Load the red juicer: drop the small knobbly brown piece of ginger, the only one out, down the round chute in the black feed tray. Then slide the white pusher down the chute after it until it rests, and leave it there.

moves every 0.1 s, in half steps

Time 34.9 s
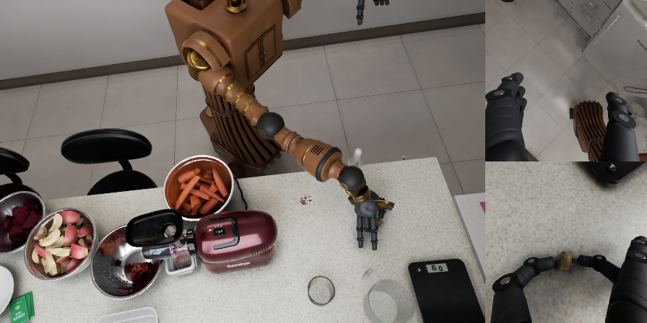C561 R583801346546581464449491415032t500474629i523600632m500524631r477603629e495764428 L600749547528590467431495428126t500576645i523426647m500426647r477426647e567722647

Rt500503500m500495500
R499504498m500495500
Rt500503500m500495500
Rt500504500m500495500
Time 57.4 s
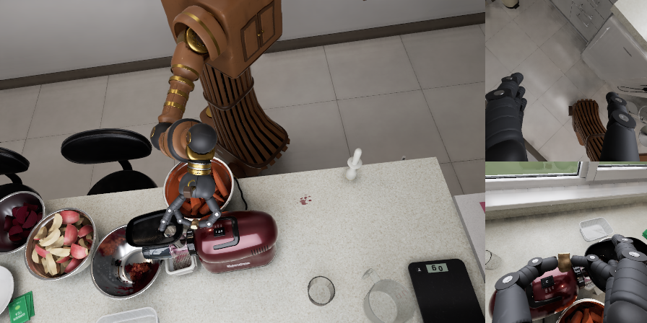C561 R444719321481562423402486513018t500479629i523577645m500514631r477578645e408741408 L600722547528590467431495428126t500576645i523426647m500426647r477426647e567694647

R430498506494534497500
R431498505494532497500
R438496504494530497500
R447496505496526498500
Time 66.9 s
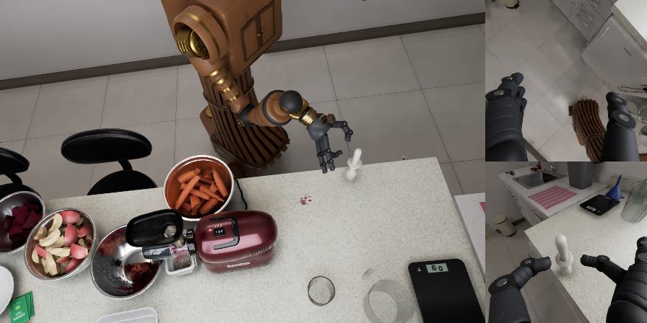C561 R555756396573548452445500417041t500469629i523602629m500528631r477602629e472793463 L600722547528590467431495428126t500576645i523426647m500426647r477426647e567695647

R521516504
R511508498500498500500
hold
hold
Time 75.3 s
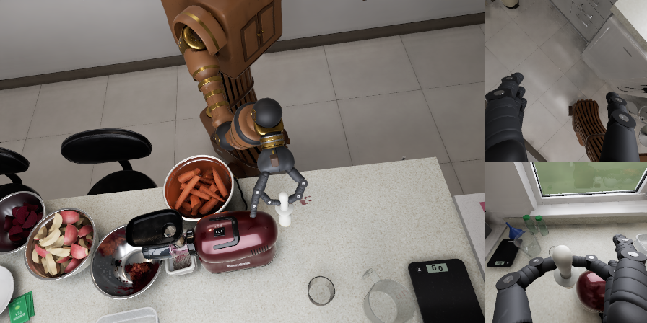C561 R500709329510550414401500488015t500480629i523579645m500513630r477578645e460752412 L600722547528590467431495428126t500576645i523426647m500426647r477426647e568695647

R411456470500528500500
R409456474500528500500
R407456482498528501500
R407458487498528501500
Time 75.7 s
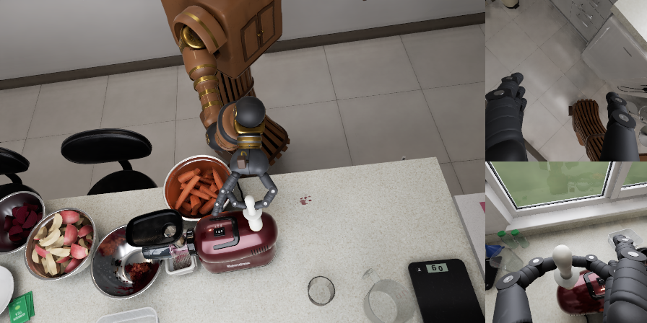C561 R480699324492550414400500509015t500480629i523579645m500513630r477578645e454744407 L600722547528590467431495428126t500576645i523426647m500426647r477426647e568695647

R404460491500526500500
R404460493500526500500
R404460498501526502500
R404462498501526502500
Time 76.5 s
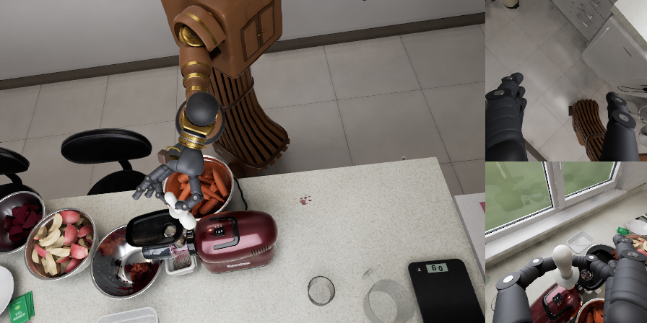C561 R435685323459550424412500547015t500480629i523579645m500513630r477578645e438731402 L600722547528590467431495428126t500576645i523426647m500426647r477426647e568695647

R411500498500524500500
R427514498498520501500
R451528499499512503500
R473536502501506502500
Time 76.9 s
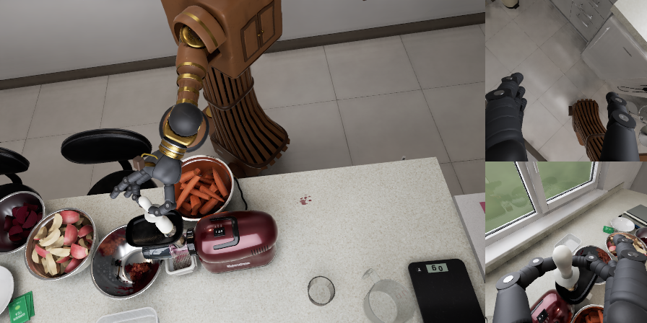C561 R421689322450550429418500558015t500480629i523579645m500513630r477578645e426731402 L600722547528590467431495428126t500576645i523426647m500426647r477426647e568695647

R489532502500504500500
R498520501
R501508502
R503502501
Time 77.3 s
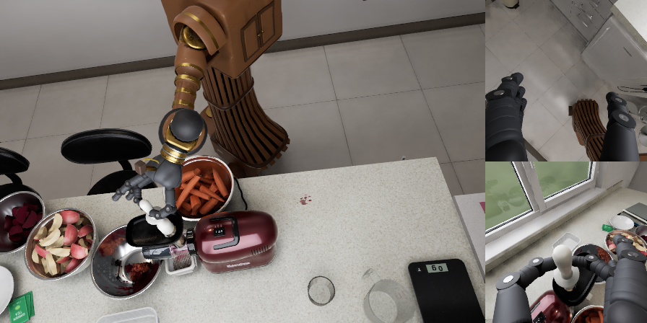C561 R421693323449550430419500559015t500480629i523579645m500513630r477578645e421734403 L600722547528590467431495428126t500576645i523426647m500426647r477426647e568695647

R500500500502500499500
hold
hold
hold
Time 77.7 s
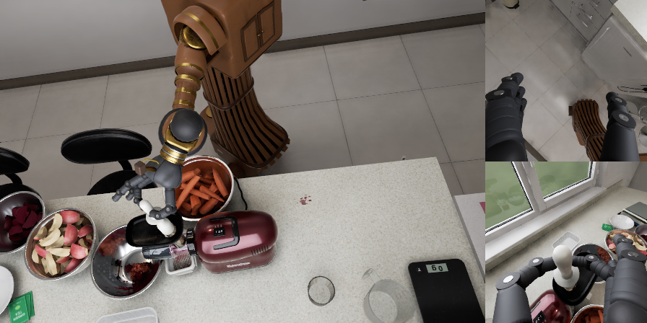C561 R420693323449550430419500559015t500480629i523579645m500513630r477578645e421734403 L600722547528590467431495428126t500576645i523426647m500426647r477426647e567695647

hold
R498500501
R496504500
R496508500
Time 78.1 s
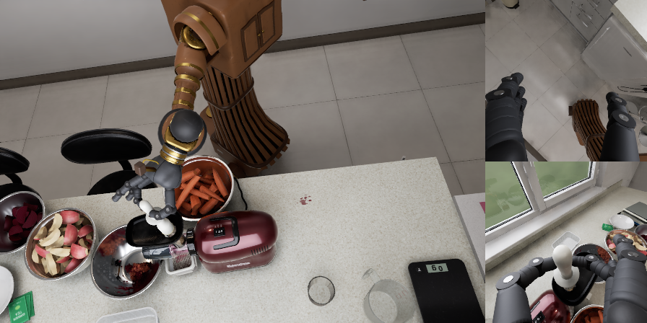C561 R420694323449550430419500559015t500480629i523579645m500513630r477578645e420734403 L600722547528590467431495428126t500576645i523426647m500426647r477426647e567695647

R497510499
R498510501
R500510500
R500510500
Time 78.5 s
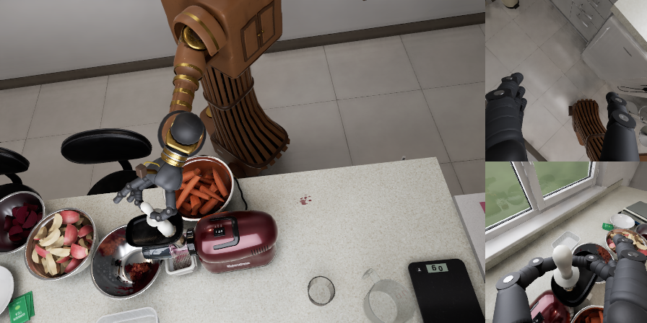C561 R420696322449550430419500559015t500480629i523579645m500513630r477578645e418735404 L600722547528590467431495428126t500576645i523426647m500426647r477426647e567695647

R500510500
R498510501
R498510501
R498510501
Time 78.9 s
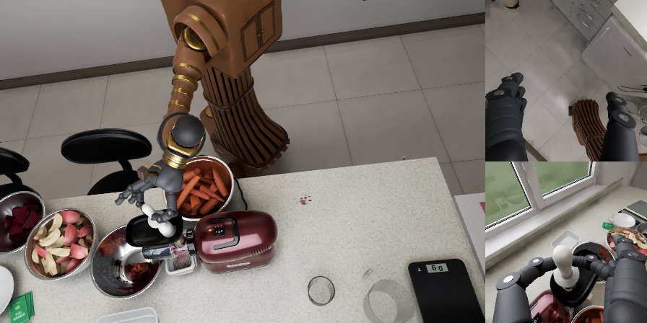C561 R420699322449550430419500559015t500480629i523579645m500513630r477578645e415736404 L600722547528590467431495428126t500576645i523426647m500426647r477426647e567695647

R501510502
R501510502
R500510500
R500510500
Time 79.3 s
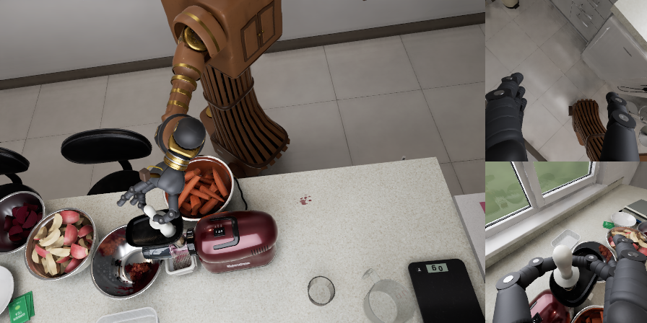C561 R420701322449550430419500559015t500480629i523579645m500513630r477578645e413737405 L600722547528590467431495428126t500576645i523426647m500426647r477426647e567695647

R498510501
R498510501
R500510500
R500512500
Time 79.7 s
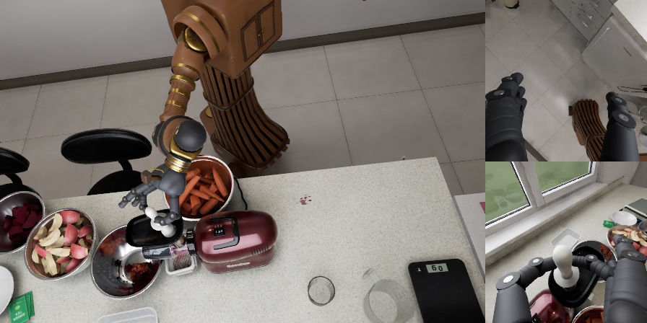C561 R420704322449550430419500559015t500480629i523579645m500513630r477578645e411737406 L600722547528590467431495428126t500576645i523426647m500426647r477426647e567695647

R500510500
R500510500
R499510503
R499510503
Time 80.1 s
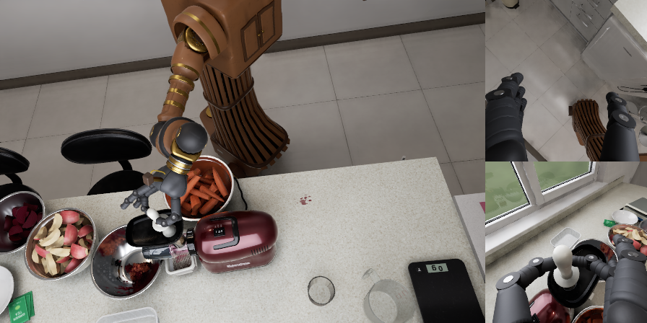C561 R420706322449550430419500559015t500480629i523579645m500513630r477578645e408738407 L600722547528590467431495428126t500576645i523426647m500426647r477426647e567695647

R498510501
R500510500
R500510500
R500510500
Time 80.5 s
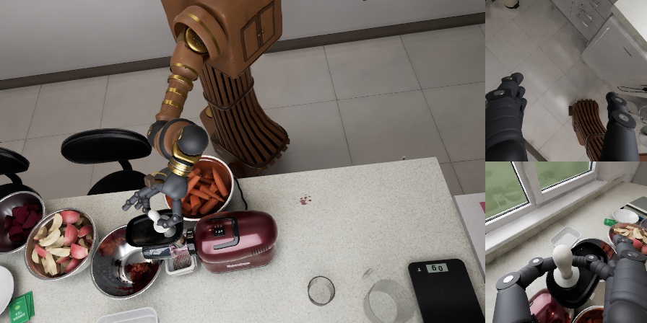C561 R420709322449550430419500559015t500480629i523579645m500513630r477578645e406738408 L600722547528590467431495428126t500576645i523426647m500426647r477426647e567695647

R498510501
R498510501
R501510502
R501510502
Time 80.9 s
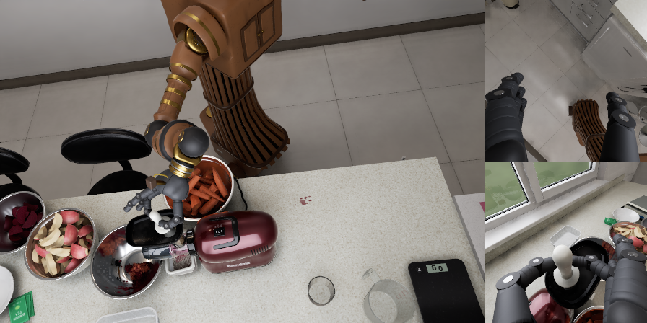C561 R420711323449550430419500559015t500480629i523579645m500513630r477578645e404738408 L600722547528590467431495428126t500576645i523426647m500426647r477426647e567695647

R500510500
R500510500
R498510501
R498510501
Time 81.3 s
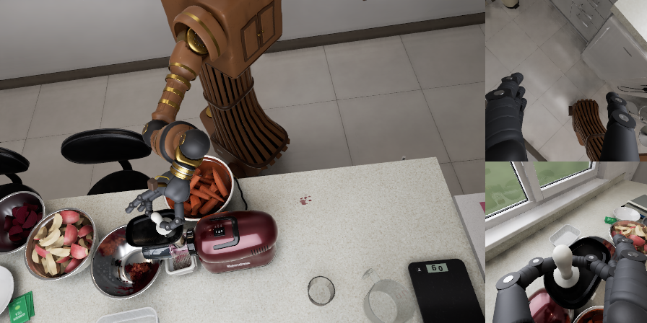C561 R420714323449550430419500559015t500480629i523579645m500513630r477578645e402738409 L600722547528590467431495428126t500576645i523426647m500426647r477426647e567695647

R500510500
R500510500
R500510500
R500510500
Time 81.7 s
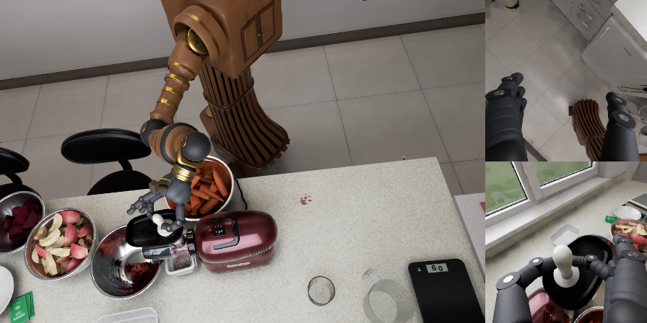C561 R420716322449550430419500559015t500480629i523579645m500513630r477578645e400738410 L600722547528590467431495428126t500576645i523426647m500426647r477426647e567695647

R498510501
R499510503
R501510502
R500510500
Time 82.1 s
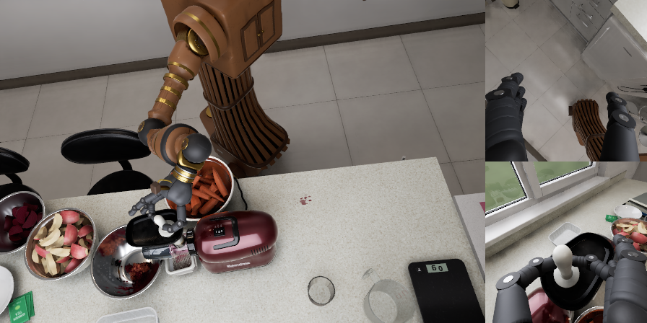C561 R420718323449550430419500559015t500480629i523579645m500513630r477578645e398738411 L600722547528590467431495428126t500576645i523426647m500426647r477426647e567695647

R500510500
R498510501
R498510501
R500510500m500492495
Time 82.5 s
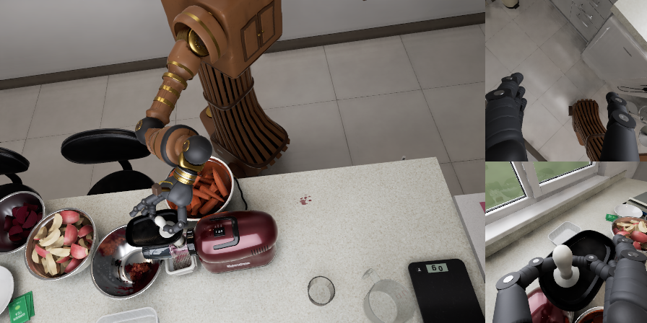C561 R420721323449550430419499559015t500480629i523579645m500513630r477578644e396737412 L600722547528590467431495428126t500576645i523426647m500426647r477426647e567695647

R500512500t500505498m500490495
R502516499t500506497m500489494
R501498497t500508497m500487493
hold
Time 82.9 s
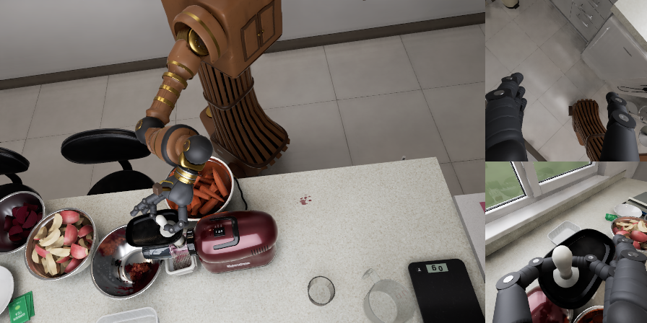C561 R420721323448550431419499559014t500480629i523579645m500512630r477580644e395737412 L600722548528590467431495428126t500576645i523426647m500426647r477426647e568695647

Rt500508496
hold
Rr500497502
R499500498
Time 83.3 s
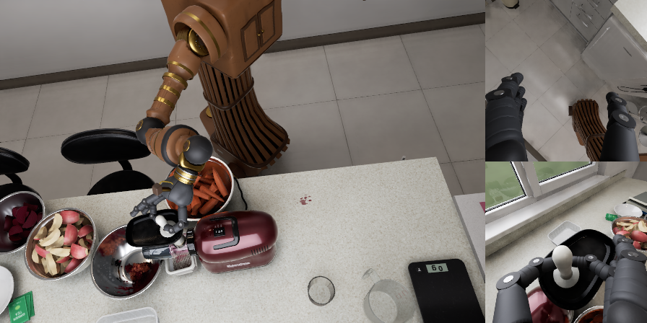C561 R420721323449550431419499559014t500481629i523579645m500512630r477580644e396737412 L600722547528590467431495428126t500576645i523426647m500426647r477426647e567695647

Rt500508496m500486493
Rt500509496m500486492
hold
hold
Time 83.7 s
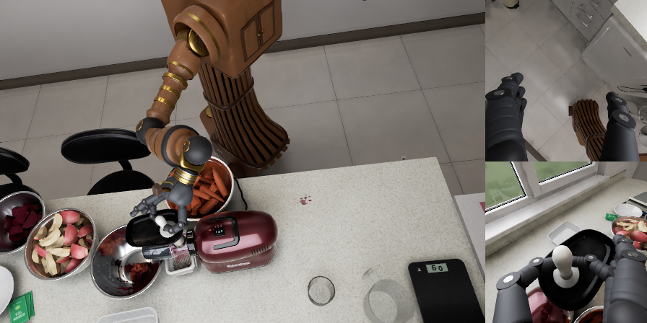C561 R420721323448550431419499559014t500481629i523579645m500512630r477581644e396737412 L600722547528590467431495428126t500576645i523426647m500426647r477426647e567695647

hold
hold
hold
hold
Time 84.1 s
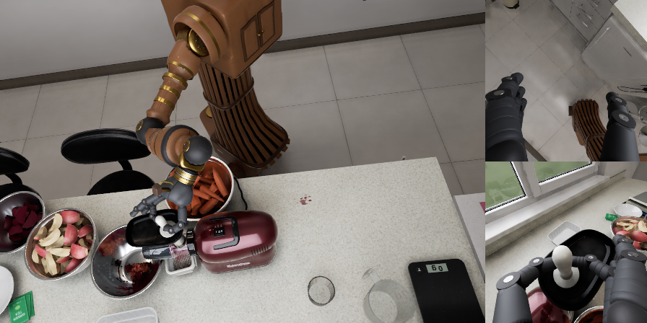C561 R420721323448550431419499559014t500481629i523579645m500512630r477581644e396737412 L600722547528590467431495428126t500576645i523426647m500426647r477426647e567695647

hold
hold
hold
hold
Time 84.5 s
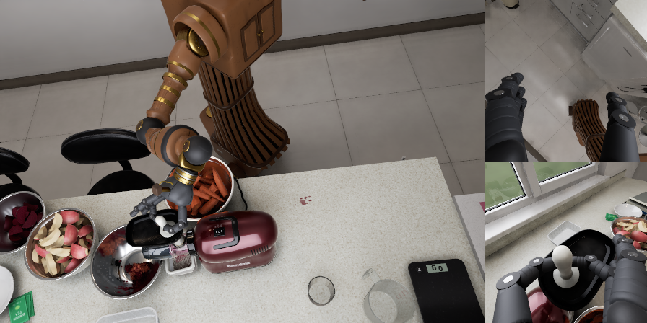C561 R420721323448550431419499559014t500481629i523579645m500512630r477581644e396737412 L600722547528590467431495428126t500576645i523426647m500426647r477426647e567695647

hold
hold
hold
hold
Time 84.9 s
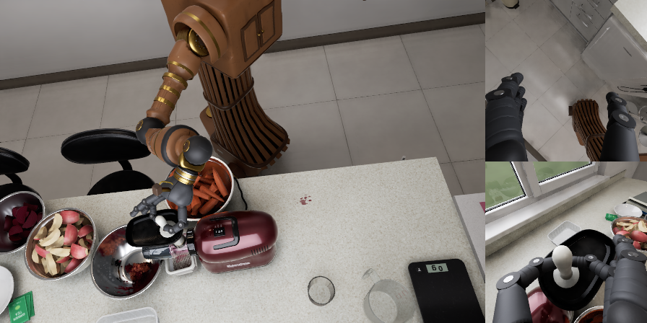C561 R420721323448550431419499559014t500481629i523579645m500512630r477581644e396737412 L600722547528590467431495428126t500576645i523426647m500426647r477426647e567695647

hold
hold
hold
hold
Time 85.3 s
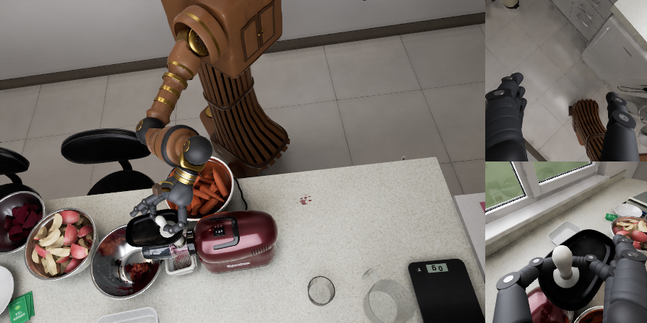C561 R420721323448550431419499559014t500481629i523579645m500512630r477581644e396737412 L600722547528590467431495428126t500576645i523426647m500426647r477426647e567695647

hold
hold
hold
hold
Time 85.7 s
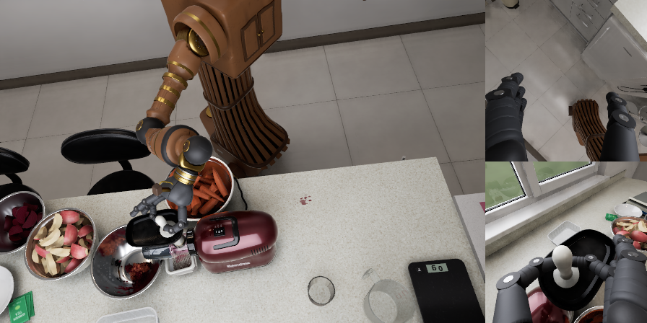C561 R420721323448550431419499559014t500481629i523579645m500512630r477581644e396737412 L600722547528590467431495428126t500576645i523426647m500426647r477426647e567695647

hold
hold
hold
hold
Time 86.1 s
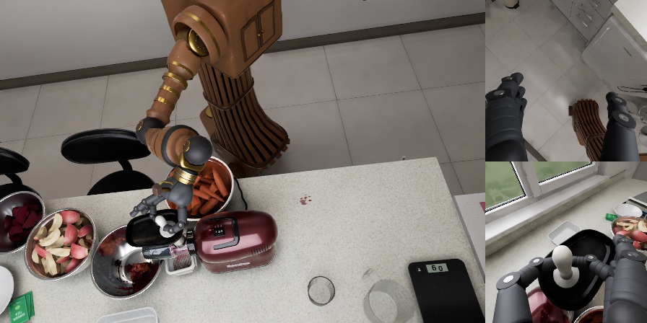C561 R420721323448550431419499559014t500481629i523579645m500512630r477581644e396737412 L600722547528590467431495428126t500576645i523426647m500426647r477426647e567695647

hold
hold
hold
hold
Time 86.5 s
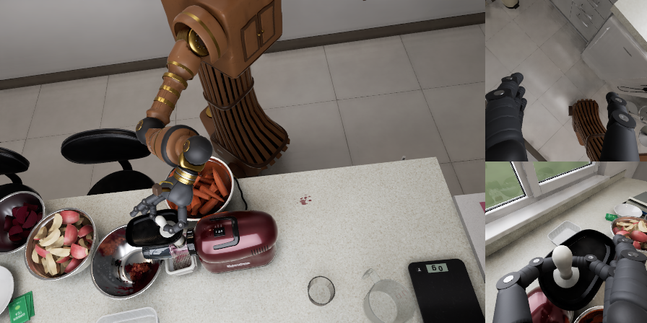C561 R420721323448550431419499559014t500481629i523579645m500512630r477581644e396737412 L600722547528590467431495428126t500576645i523426647m500426647r477426647e567695647

hold
hold
hold
hold
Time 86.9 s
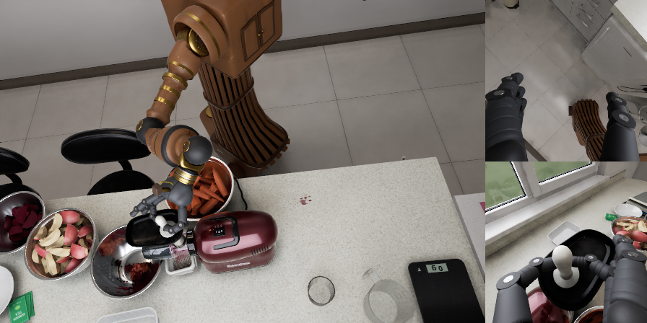C561 R420721323448550431419499559014t500481629i523579645m500512630r477581644e396737412 L600722547528590467431495428126t500576645i523426647m500426647r477426647e567695647

hold
hold
hold
hold
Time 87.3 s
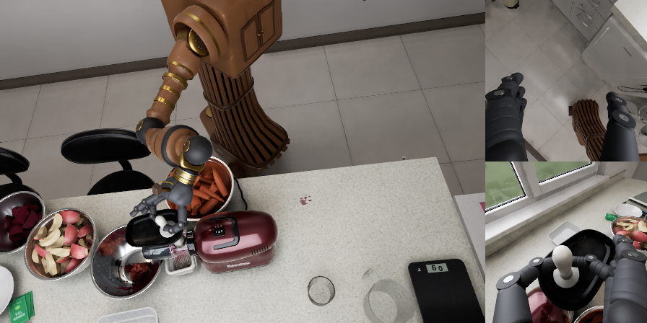C561 R420721323448550431419499559014t500481629i523579645m500512630r477581644e396737412 L600722547528590467431495428126t500576645i523426647m500426647r477426647e567695647

hold
hold
hold
Rt500509495m500487493
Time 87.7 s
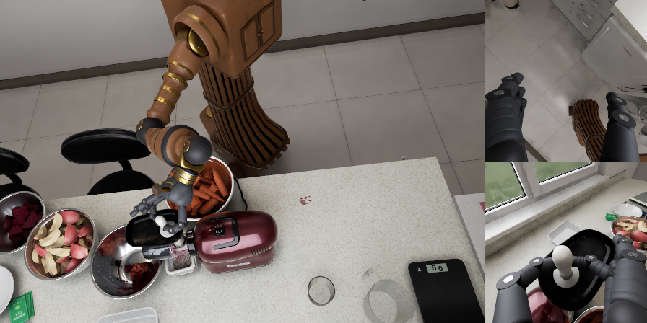C561 R420721323448550431419499559014t500481629i523579645m500512630r477581644e396737412 L600722547528590467431495428126t500576645i523426647m500426647r477426647e567695647

hold
Rt500506497m500492496r500498501
Rt500501500m500498500r500499500
Rt500499500m500501500r500499500
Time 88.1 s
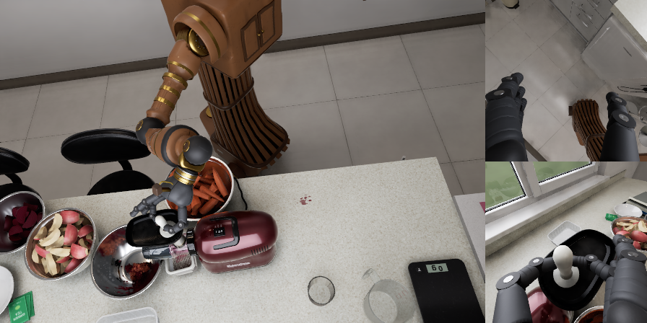C561 R420721323448550431419499559015t500480629i523579645m500513631r477581643e396737412 L600722547528590467431495428126t500576645i523426647m500426647r477426647e567695647

Rt500497500m500502500r500499500
Rt500496500m500503499r500500501
Rt500494500i500504498m500507499r500504499
Rt500487501i500513492m500516500r500506497
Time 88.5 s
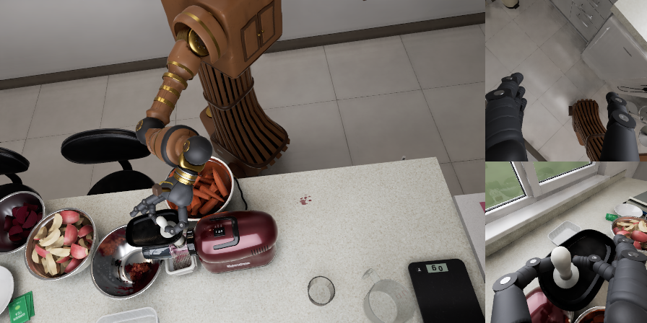C561 R420721323449550431419499559022t500477629i523580645m500517630r477583643e396737412 L600722547528590467431495428126t500576645i523426647m500426647r477426647e567695647

Rt500490501i500517489r500516489
Ri500516489r500516489
Ri500511492r500512491
Ri500507494r500506495
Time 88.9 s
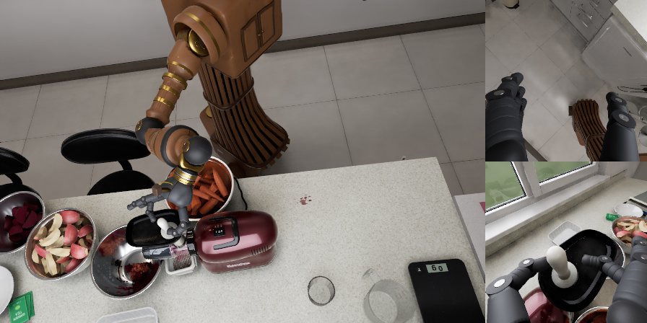C561 R420721322449550430419500559046t500467629i523599632m500531630r477600632e396737412 L600722547528590467431495428126t500576645i523426647m500426647r477426647e567695647

Rt500500499i500504496r500503497
Ri500503498
hold
Rr500501499
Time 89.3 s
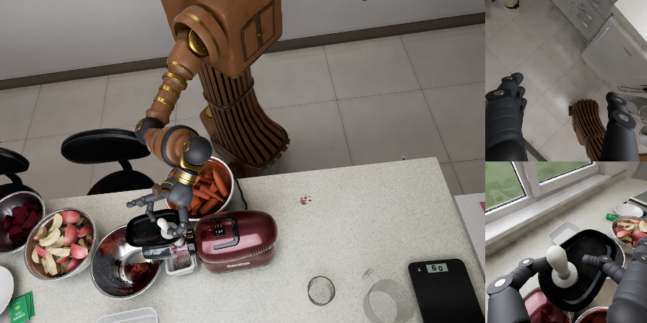C561 R420721322449550430419500559046t500467629i523603629m500531630r477602630e396737412 L600722547528590467431495428126t500576645i523426647m500426647r477426647e567695647

hold
R500494500
R500484500
R500470500
